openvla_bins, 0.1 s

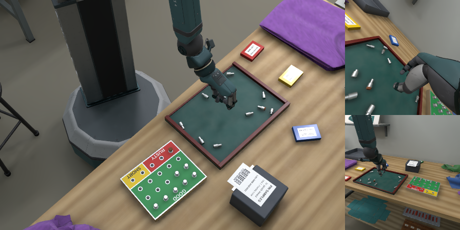R 162 -39 1285, 8 58 81, 75 50 -43, 18, tips 15 24 124, 15 70 126, 6 43 74. Camera 1133, -1 -54 -84

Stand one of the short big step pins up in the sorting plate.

133 114 142 121 109 113 46 128 128 128 128 128 128 128 128 128
